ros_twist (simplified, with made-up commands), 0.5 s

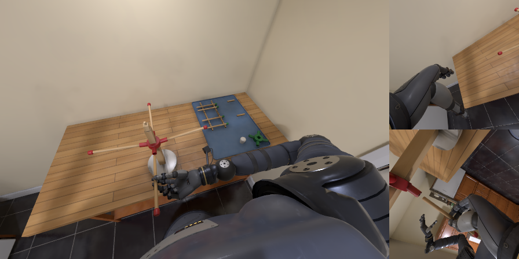R 287 20 248, 25 82 52, -4 55 -84, 5, tips 14 37 125, 22 58 125, 4 57 124, -10 40 66, -21 39 60. L 380 419 394, 0 0 -100, -100 0 0, 96, tips 15 12 123, 21 -106 124, 4 -106 125, -13 -107 122, -28 -104 102. Base. Camera 119 -32 665, 56 -26 -78, -42 -91 0

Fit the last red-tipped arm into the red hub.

right_twist: {linear: {x: 0.017, y: -0.002, z: -0.007}, angular: {x: 0.00, y: 0.00, z: 0.00}}
right_gripper: {position: 0.000}
right_thumb: {thumb_x: 0.000, thumb_y: 0.000, thumb_z: 0.000}
right_index: {index_x: 0.000, index_y: 0.000, index_z: 0.000}
right_middle: {middle_x: 0.000, middle_y: 0.000, middle_z: 0.000}
right_ring: {ring_x: 0.000, ring_y: 0.000, ring_z: 0.000}
right_little: {little_x: 0.000, little_y: 0.000, little_z: 0.000}
left_twist: {linear: {x: 0.000, y: 0.000, z: 0.000}, angular: {x: 0.00, y: 0.00, z: 0.00}}
left_gripper: {position: 0.096}
left_thumb: {thumb_x: 0.000, thumb_y: 0.000, thumb_z: 0.000}
left_index: {index_x: 0.000, index_y: 0.000, index_z: 0.000}
left_middle: {middle_x: 0.000, middle_y: 0.000, middle_z: 0.000}
left_ring: {ring_x: 0.000, ring_y: 0.000, ring_z: 0.000}
left_little: {little_x: 0.000, little_y: 0.000, little_z: 0.000}
cmd_vel: {linear: {x: 0.000, y: 0.000}, angular: {z: 0.000}}
